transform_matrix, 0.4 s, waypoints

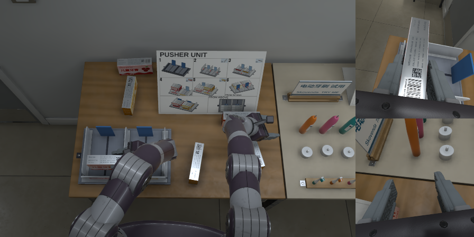R 537 -350 968, 26 -73 -63, -94 -34 1, 62. L 357 217 1008, -5 82 -57, 100 7 1, 39. Base. Camera 21 -25 2254, 38 3 -92, 7 -100 0
right matrix: 0.223 -0.939 0.261 0.537 -0.586 -0.344 -0.734 -0.350 0.779 0.011 -0.627 0.968; gripper: 0.062
left matrix: -0.045 0.998 -0.049 0.357 0.569 0.065 0.819 0.217 0.821 0.009 -0.571 1.008; gripper: 0.039
base: 0.000 0.000 0.000

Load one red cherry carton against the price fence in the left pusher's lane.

right matrix: 0.224 -0.939 0.262 0.537 -0.586 -0.344 -0.734 -0.350 0.779 0.011 -0.627 0.968
left matrix: -0.038 0.998 -0.042 0.351 0.601 0.056 0.797 0.263 0.799 0.005 -0.602 0.995; gripper: 0.034
